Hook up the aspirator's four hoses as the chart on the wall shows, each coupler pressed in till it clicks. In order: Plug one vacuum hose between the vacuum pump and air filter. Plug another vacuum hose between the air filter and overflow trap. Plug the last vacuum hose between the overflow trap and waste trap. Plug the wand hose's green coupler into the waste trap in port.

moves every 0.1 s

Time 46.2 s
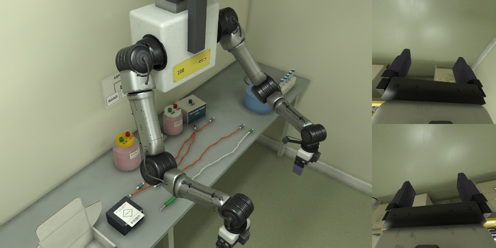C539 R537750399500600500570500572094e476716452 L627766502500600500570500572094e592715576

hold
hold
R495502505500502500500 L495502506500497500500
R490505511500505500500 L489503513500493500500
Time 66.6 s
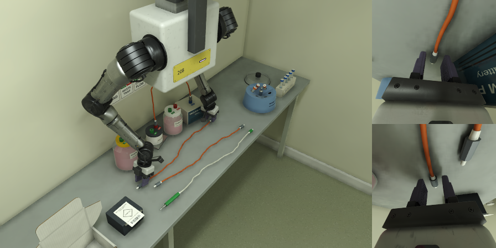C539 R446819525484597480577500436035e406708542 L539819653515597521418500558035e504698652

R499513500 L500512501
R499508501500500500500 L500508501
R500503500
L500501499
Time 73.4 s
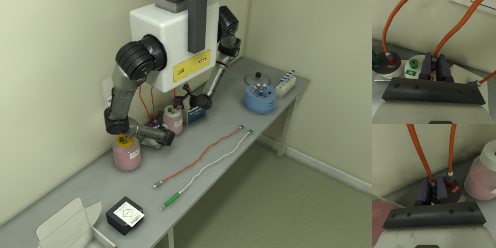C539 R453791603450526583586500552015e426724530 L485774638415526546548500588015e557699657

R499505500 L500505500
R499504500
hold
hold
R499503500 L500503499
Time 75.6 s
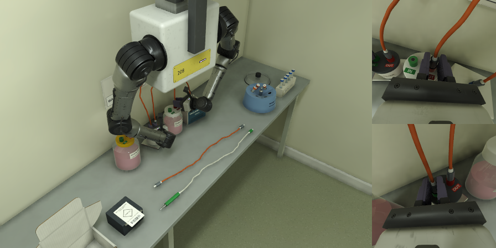C539 R453793603449524583585500552015e429725530 L485777638415525546548500588024e556701655

hold
hold
hold
R500500500
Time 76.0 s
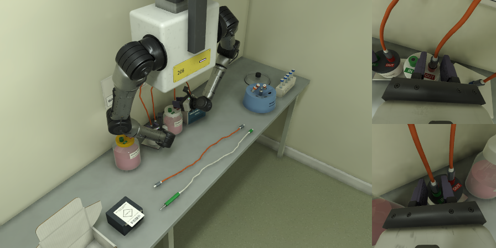C539 R453793603450526582585500552032e428725530 L485777638415526546548500588032e556701655

hold
hold
hold
R504500494499501500500 L506500497500499498500
R508499487497503501500 L514499493500497496500
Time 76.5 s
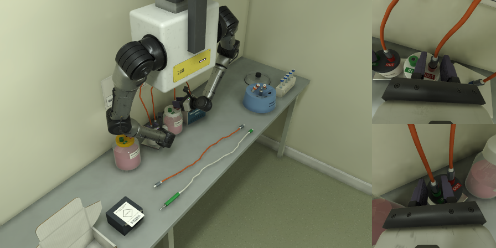C539 R453793602450527583586500552032e428725530 L486777638415527546547500588032e557700656

R514498477493505501500 L525499488501495494500
R516497471490507501518 L531500486502494491518
R514497470488509502500 L534504489502492488500
R510499472486510502500 L533508494502490486500
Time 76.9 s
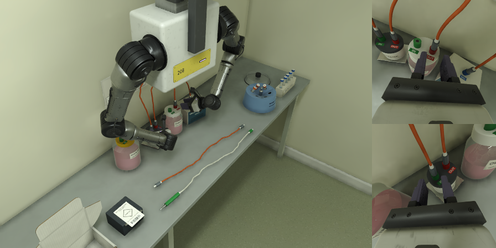C539 R459792590458537583590508542036e421724524 L498777632416537539539492592032e564696657

R507500476485511502500 L532510499502489485500
R505500477485511502500 L531511499502489485500
R504500477485511502500 L531512500502490485500
R504500477485511502500 L530512500502490485500
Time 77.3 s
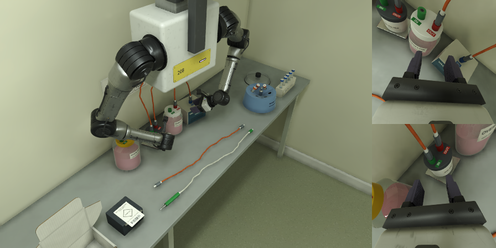C539 R462791580470554578595519524050e412720521 L512782632421554527521482596050e569689660

R504500477485511502500 L530512500502490485500
R504501477485511502500 L531512501502489485500
R504502477485511502500 L531512501502489485500
R503503477485511502500 L531512502502490485500
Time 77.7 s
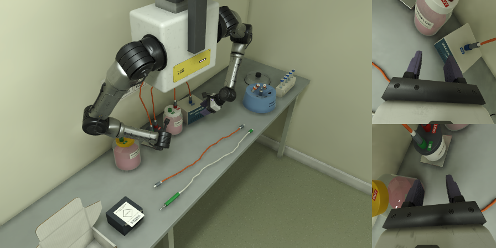C539 R464792570480570568597525503050e406716521 L525787632431570517500477597050e572683662

R503504477485511502500 L531513501502490485500
R504505476485511502500 L531513501502490485500
R504506476485510502500 L531512501502490485500
R503506477485510502500 L532512501502489485500
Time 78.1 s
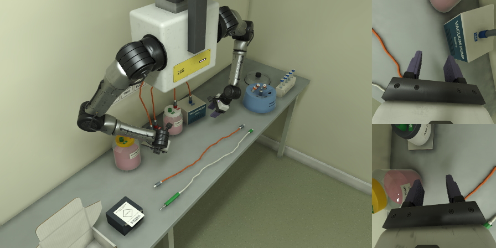C539 R465794559488584554595526481050e402713523 L539792633446584510480476595050e573680664

R503507476485511501500 L532512501502489485500
R503509477485511502500 L531512501502490485500
R503510476485511502500e500498508 L531512501502490485500
R503510476485511502500e501498508 L532512502502490484500e485503504
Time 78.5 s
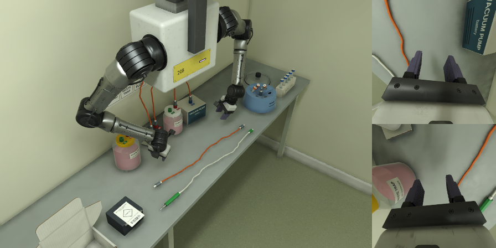C539 R467797549493593535589522461050e401711526 L553797633465593506461479590050e572680665

R503511475484511502500 L532512502502490484500
R503512476484511502500 L531512502502489485500
R502512476485511502500 L533512502502489485500
R502512476485510502500 L532512502502490485500
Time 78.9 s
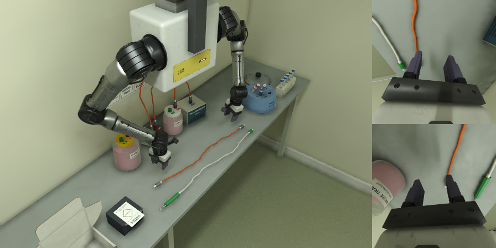C539 R468802539494599514581513442050e403711531 L567802634486599505443488581050e564683666

R501511476485510502500 L531512502503490485500
R502510478486510502500 L530511502503490486500
R502508482488508501500 L524508501502492488500
R501506487491506501500 L517506501501495491500
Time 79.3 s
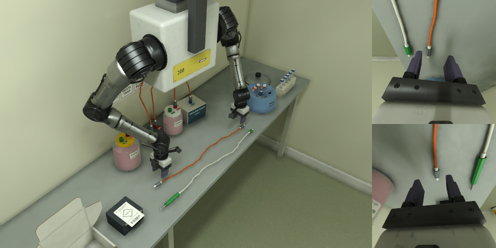C539 R469806529492600495571502430050e407712537 L579807635505600508431498572050e556689664

R500503493 L508503501
Re500502497 L503501500
R500500500500500500500
hold
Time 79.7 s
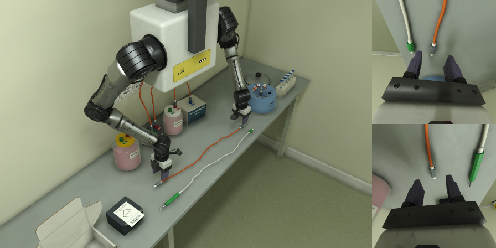C539 R469807527491599492569500428050e408712537 L581807635508599508429500571050e554690664

hold
hold
R499507499498500502485 L501506500502500498485
R498514499496501504500 L502513502504499496500
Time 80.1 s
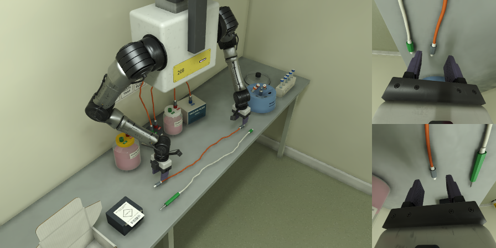C539 R468809527489599490569500428050e409712537 L582809635510599510429500571050e553692663

R497522499494502506500 L503522502506499494500
R497526499493501507500 L505526503507500493500
R498524500495501505500e520511498 L504524501505500495500
R499519500 L501518500
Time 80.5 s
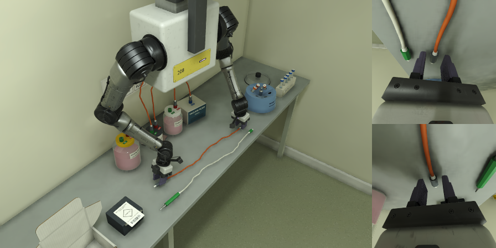C539 R467819527481597482568499426035e417717539 L583819636518597518429500570035e547702656

R500513500 L500513500501500499500
R500508500 L500508501
hold
R500501500 L500501500
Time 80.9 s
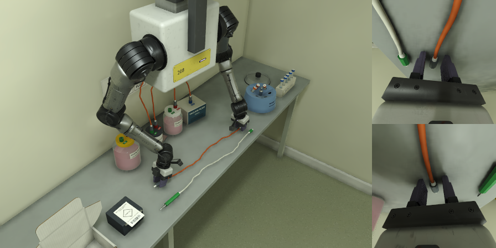C539 R467822527482597482568499426035e420718537 L583822636518597519429500570035e546705653

R499500500500500501465 L500500500500500500465
R499500500
L500500500
hold
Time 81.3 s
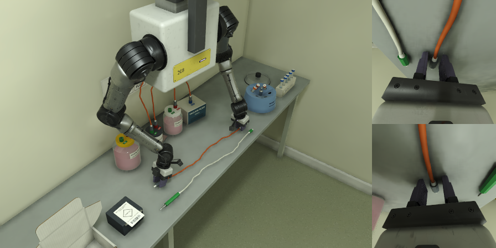C539 R467822527481597482568500426032e420718537 L583822636518597519429500570023e546705653

R500501500
hold
hold
hold
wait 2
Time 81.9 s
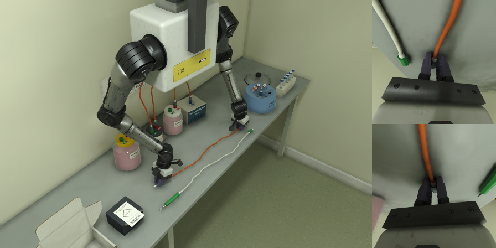C539 R467823527481597482568500426015e420718537 L583822636518597519429500570015e546705653

R500492500 L500493500e504494506
R501484500501499499500 L500485500499501500500
R502476502503495498500 L499476500498503503500
R502470502506491497500 L498470498496506506500
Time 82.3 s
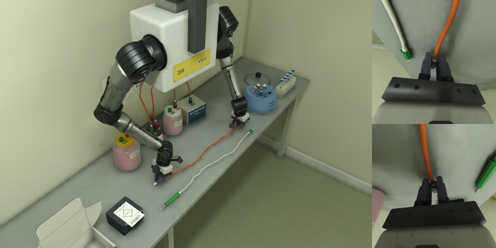C539 R468816527483597484570501428015e416716538 L583816636517597517430500571015e548700658

R504470502509488496500 L498470497495508509500
R504473502510485495500e476493481 L497474497494510510500
R504476502511484495500 L497477496494510510500
R504478502511485495500 L496478496494510511500
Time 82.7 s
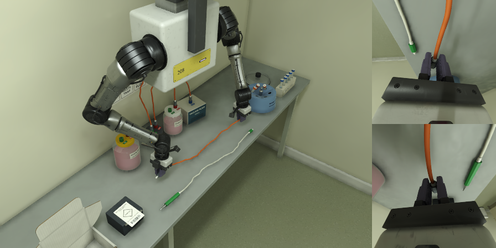C539 R469804528491600495583504445015e405712532 L582804635505600508441497580015e560686665

R504478503511486495500 L497478496494510511500
R504478504511485495500 L496478497494510511500
R503478503512485495500 L494478497494510511500
R504477503512486495500e489499471 L494477497494510511500
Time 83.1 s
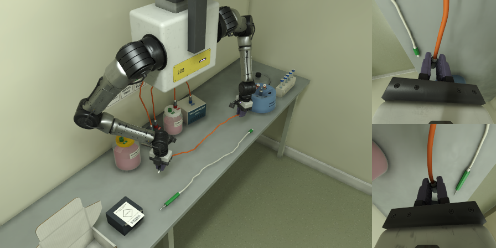C539 R471795530498599511594506466015e399711522 L579795633490599499454496589015e575674666

R504476503513487495500 L493476496494510512500
R503475503513486496500 L490474496494509513500
R502473503514487497500 L488473496495509514500
R501472505515488497500 L486472496495509514500
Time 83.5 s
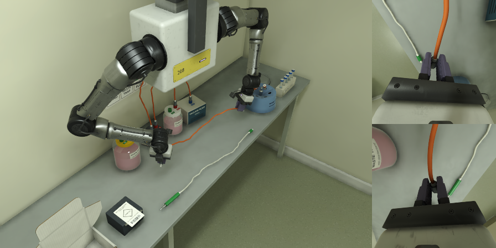C539 R472783531500595530599504486015e396710510 L575784632471596494468497595015e590662661

R501471504515489497500 L483471495495509515500
R500470504516489498500 L480469495495508516500
R500469504517490500500 L478468494496508517500
R500468504517491500500 L476468494497508517500
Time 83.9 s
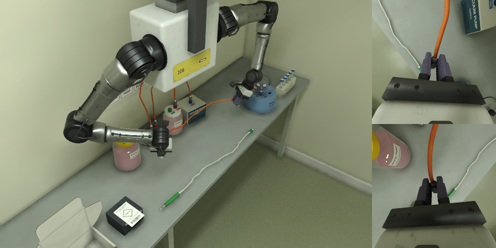C539 R472770533496586551600503503015e395710501 L567770630449586492481497598015e599653657

R498468505517492501500 L473468494497508517500
R496469507517492502500 L469468494498509518500
R493472509517491502500 L464471494499509518500
R488475512517490503500 L459476494499509517500
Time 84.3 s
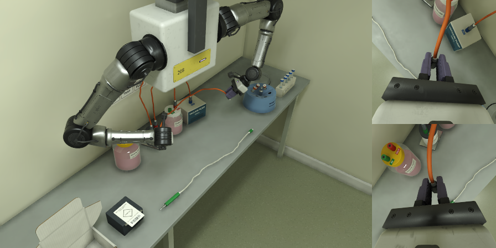C539 R471757536487570570599502516015e396711495 L554757627429570498495497600015e602649655

R482480515516489503500 L452482495499510516500
R478486518514488503500 L448487496500512514500
R474493521512488504500 L446493495500512512500
R472499523510489504500 L445499496501512510500
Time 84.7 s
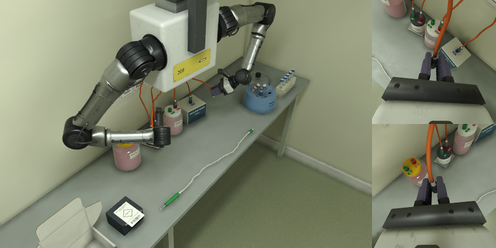C539 R461750543471553579594502534015e396710493 L532751625416553511512499599015e594659660

R471503523508489503500 L445505497501511508500
R469507523506489502500 L445508497501511507500
R469509524505489502500 L446510497502511506500
R468510525505489503500 L447512498502511506500
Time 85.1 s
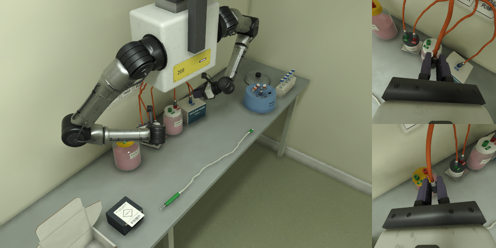C539 R448753554456544578587501549015e394709495 L508754623414543526528499596015e577678663

R470511523505490503500 L450513500501510506500
R472511522505491503500 L453513501502509506500
R475510521505492503500 L459513502502508505500
R479510519505493503500 L465514504502507505500
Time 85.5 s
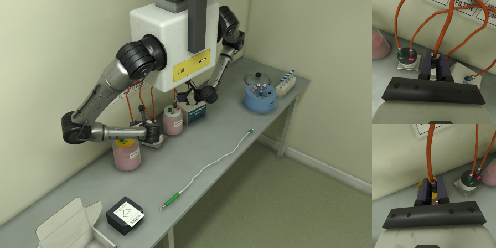C539 R436758563443535574580501561015e394709499 L488760624415535539541500591015e561693660

R482510518505495503500 L471516508502505505500
R483511518505496503500 L476518509502504505500
R486509515504497503500 L483515509502503504500
R491506510502498502500 L489510506502502503500
